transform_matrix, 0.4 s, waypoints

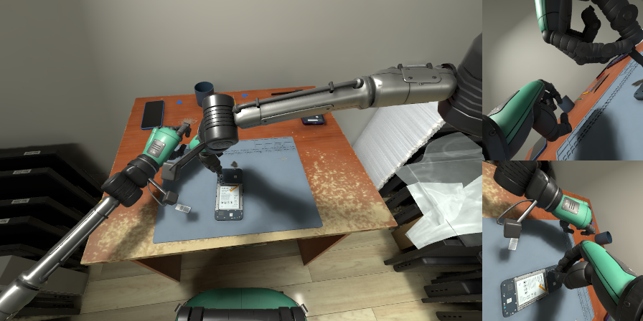R 438 67 846, 1 -25 -97, 70 69 -17, 0, tips 15 36 125, 21 47 122, 4 52 123, -9 33 67, -19 34 62. L 555 162 822, 74 -24 -63, -53 37 -76, 11, tips 17 -29 106, 18 -65 108, 7 -44 74, -10 -40 66, -21 -39 60. Base. Head 0 44. Camera 148 0 1259, 60 0 -80, 0 -100 0
right matrix: -0.716 0.698 0.006 0.438 0.675 0.695 -0.247 0.067 -0.177 -0.172 -0.969 0.846; gripper: 0.000; thumb: 0.015 0.036 0.125; index: 0.021 0.047 0.122; middle: 0.004 0.052 0.123; ring: -0.009 0.033 0.067; little: -0.019 0.034 0.062
left matrix: -0.416 -0.533 0.736 0.555 -0.898 0.369 -0.240 0.162 -0.143 -0.761 -0.633 0.822; gripper: 0.011; thumb: 0.017 -0.029 0.106; index: 0.018 -0.065 0.108; middle: 0.007 -0.044 0.074; ring: -0.010 -0.040 0.066; little: -0.021 -0.039 0.060
base: 0.000 0.000 0.000
head: 0.003 0.766

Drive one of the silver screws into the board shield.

right matrix: -0.465 0.882 -0.073 0.440 0.868 0.438 -0.235 0.068 -0.176 -0.172 -0.969 0.846; thumb: 0.015 0.041 0.123; index: 0.021 0.046 0.121; middle: 0.004 0.050 0.122; ring: -0.009 0.032 0.068; little: -0.019 0.033 0.063
left matrix: -0.416 -0.534 0.736 0.555 -0.898 0.369 -0.241 0.162 -0.143 -0.761 -0.633 0.822; thumb: 0.017 -0.028 0.106
head: 0.004 0.766
